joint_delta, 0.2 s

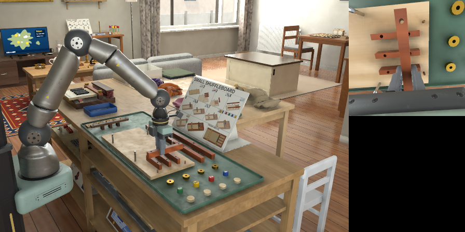R joints 33 24 -12 109 7 48 -32, 389 -325 90, 0 1 -100, -29 -96 -1, 17. Torso joints 407. Base. Camera -559 -1156 693, 73 59 -34, 63 -78 0

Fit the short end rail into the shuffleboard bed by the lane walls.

R539535499477510486456483 B500500500
